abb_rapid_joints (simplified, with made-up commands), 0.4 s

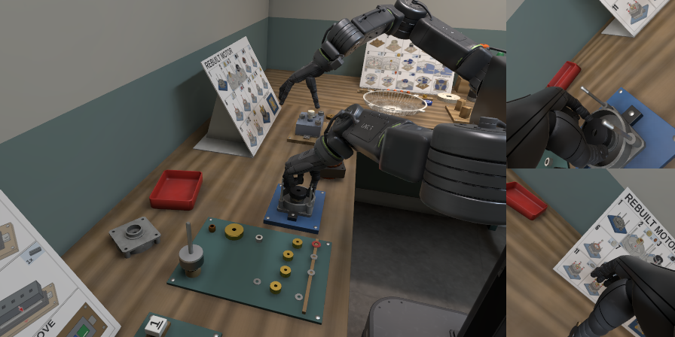R joints 119 39 -110 107 76 -68 72, 554 -122 161, 0 0 -100, 100 0 0, 81, tips 13 -10 103, 18 89 104, 3 90 105, -11 90 102, -24 88 86. L joints 108 48 -115 124 55 -64 82, 502 143 53, 1 0 -100, -100 8 -1, 21, tips 12 -16 104, 12 -62 105, 5 -38 53, -9 -36 47, -18 -35 42. Torso joints 640. Base. Camera 433 777 482, 23 -83 -51, -96 -28 2
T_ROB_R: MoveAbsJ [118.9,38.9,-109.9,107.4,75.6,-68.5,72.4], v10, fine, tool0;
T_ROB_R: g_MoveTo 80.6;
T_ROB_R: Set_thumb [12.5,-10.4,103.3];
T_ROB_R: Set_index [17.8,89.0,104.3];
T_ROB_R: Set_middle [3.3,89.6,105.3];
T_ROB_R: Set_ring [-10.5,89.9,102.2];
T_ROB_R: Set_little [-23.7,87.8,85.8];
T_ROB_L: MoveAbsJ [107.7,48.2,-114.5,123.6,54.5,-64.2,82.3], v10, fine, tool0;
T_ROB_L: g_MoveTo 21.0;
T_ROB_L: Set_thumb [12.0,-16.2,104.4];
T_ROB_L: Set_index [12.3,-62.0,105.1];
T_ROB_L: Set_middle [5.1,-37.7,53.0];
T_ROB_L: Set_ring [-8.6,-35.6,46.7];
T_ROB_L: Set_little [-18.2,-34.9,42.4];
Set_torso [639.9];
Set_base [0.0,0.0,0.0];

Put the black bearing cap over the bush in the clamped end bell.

T_ROB_R: MoveAbsJ [118.8,38.9,-109.9,107.4,75.5,-68.4,72.4], v10, fine, tool0;
T_ROB_L: MoveAbsJ [105.8,49.2,-116.1,127.0,43.8,-64.6,88.7], v40, fine, tool0;
T_ROB_L: g_MoveTo 6.1;
T_ROB_L: Set_thumb [13.6,-29.0,101.5];
T_ROB_L: Set_index [13.8,-49.7,102.5];
T_ROB_L: Set_middle [5.2,-37.7,52.9];
T_ROB_L: Set_ring [-8.7,-35.9,46.4];
T_ROB_L: Set_little [-17.7,-34.4,42.8];
Set_base [-0.2,-0.2,0.0];
